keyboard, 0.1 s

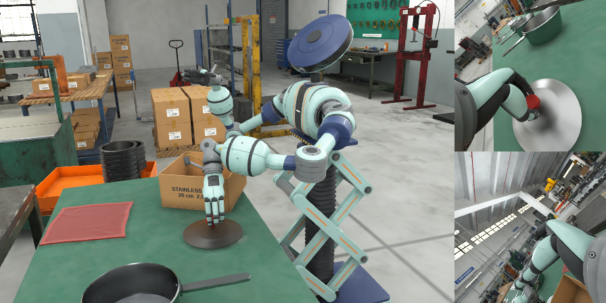R -122 183 1593, 24 -11 -96, -96 -19 -22, 96, tips 15 -12 123, 21 106 124, 4 106 125, -13 107 122. L -76 567 1066, -1 100 0, -10 0 100, 34, tips 15 -21 124, 21 -70 126, 4 -70 125, -12 -64 122. Camera 621, -2 31 95, 100 5 0

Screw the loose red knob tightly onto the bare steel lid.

L> d1 f3 w1 x15
